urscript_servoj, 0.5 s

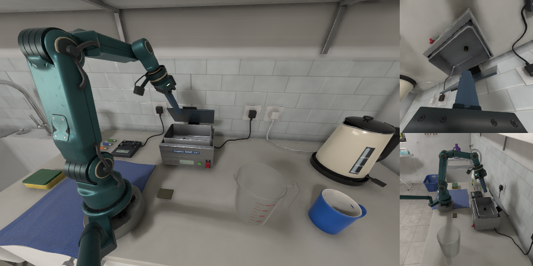R joints -39 4 95 -16 61 41, 304 125 222, 42 2 -91, -6 100 0, 0. Camera 56 -330 429, 53 67 -52, 78 -62 0
servoj([-0.6871, 0.0680, 1.6650, -0.2872, 1.0684, 0.7222])
rq_move(255)

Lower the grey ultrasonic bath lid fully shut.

servoj([-0.6695, 0.3805, 1.2618, -0.4116, 1.1596, 0.9271])
